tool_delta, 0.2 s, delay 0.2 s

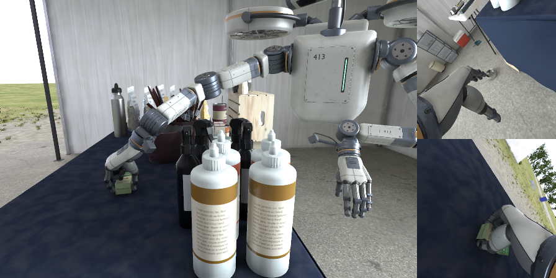R -259 317 669, -4 98 17, -97 0 -24, 26, tips 15 17 125, 15 73 125, 6 43 72, -10 41 64, -22 39 58. L 400 367 660, 0 100 0, 22 0 98, 96, tips 15 12 123, 21 -106 124, 4 -106 125, -13 -107 122, -28 -104 102. Camera 1079, 0 25 97, 100 1 0

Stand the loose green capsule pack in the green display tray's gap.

R474500466500500500497t500503500i500498500m500500500r500500500l500500500 L500500500
